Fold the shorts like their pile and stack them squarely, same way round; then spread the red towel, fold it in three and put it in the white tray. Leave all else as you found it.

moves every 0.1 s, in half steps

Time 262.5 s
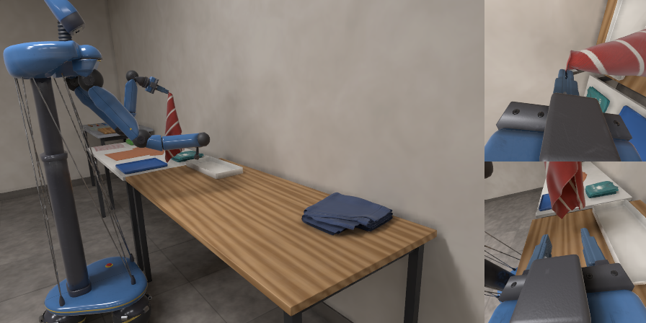C515 R412604750447526581583500555055e366580684 L381528806581546537458589481002e309577778

R499496502 L497504498500530500500
R499496502 L497504498500530500500
L497506498499530497500
R499496502 L497506498499530497500
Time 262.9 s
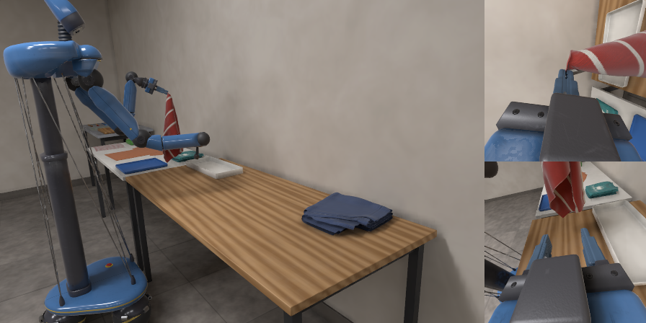C515 R412604750447526581583500555055e366580685 L380529806588545516455589492002e305578785

L495504497501530498500
R497496501 L496504495501532498500
L496504495501532498500
R499498502 L495504497501530498500
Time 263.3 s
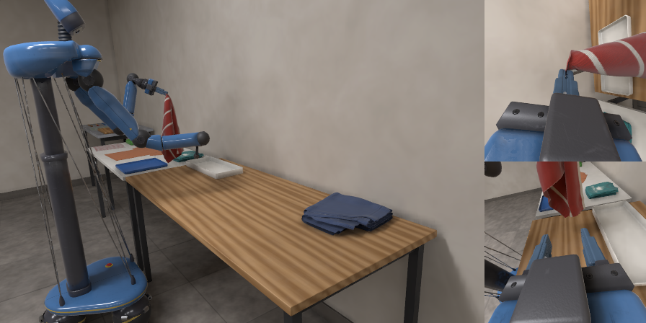C515 R412603750447526581583500555055e365580685 L379530805590544495456590503002e301578791

R499498502 L495504497499530497500
R499496502 L496504495498530499500
R497496501 L496504495500530500500
R497496501 L496504495501530498500
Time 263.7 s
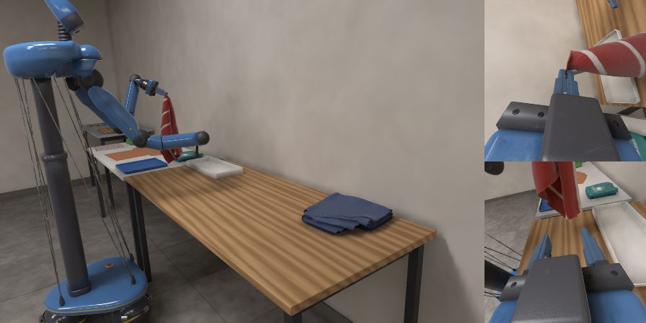C515 R412602751447526581583500555055e365581685 L378532805586543474459590513002e299577797

R499496502 L495504497499530497500
R499496502 L495504497498530499500
L495504497498530499500
R499498502 L495506497500530500500
